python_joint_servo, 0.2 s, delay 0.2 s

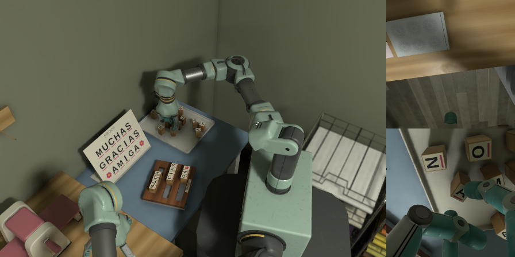R joints 100 67 -98 103 -121 110 -26, 457 -403 70, 0 0 -100, -90 -44 0, 35, tips 0 27 106, 21 12 147, -21 12 147. L joints 126 46 -100 111 -102 120 -67, 411 226 248, 0 0 -100, 0 -100 0, 142, tips 0 82 147, 71 -41 147, -71 -41 147. Torso joints 254. Base. Camera 119 580 1161, 16 -66 -73, -97 -23 0
right.servo_j([1.744, 1.165, -1.707, 1.791, -2.116, 1.917, -0.451])
right.gripper.move(0.035)
right.move_thumb(0.000, 0.027, 0.106)
right.move_index(0.021, 0.012, 0.147)
right.move_middle(-0.021, 0.012, 0.147)
left.servo_j([2.204, 0.811, -1.739, 1.932, -1.780, 2.095, -1.168])
left.gripper.move(0.142)
left.move_thumb(0.000, 0.082, 0.147)
left.move_index(0.071, -0.041, 0.147)
left.move_middle(-0.071, -0.041, 0.147)
torso.move(0.254)
base.move(0.000, 0.000, 0.000)

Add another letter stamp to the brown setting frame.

right.servo_j([1.744, 1.171, -1.709, 1.785, -2.123, 1.917, -0.448])
right.gripper.move(0.034)
right.move_thumb(0.000, 0.027, 0.105)
right.move_index(0.022, 0.013, 0.147)
